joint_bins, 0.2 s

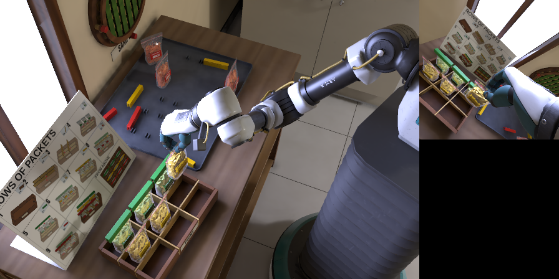R joints 22 31 110 -2 -111 54, 447 -454 1087, 2 -1 -100, 49 -87 2, 0, tips 17 45 123, 21 59 123, 5 54 120, -10 40 66, -22 39 60. Torso joints 441. Base. Camera 844 68 2044, -41 -41 -82, -72 70 0

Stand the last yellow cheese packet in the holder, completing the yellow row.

122 127 126 127 135 131 0 128 128 128 128 128 128 128 128 128 128 128 128 128 128 128 128 128 128 128
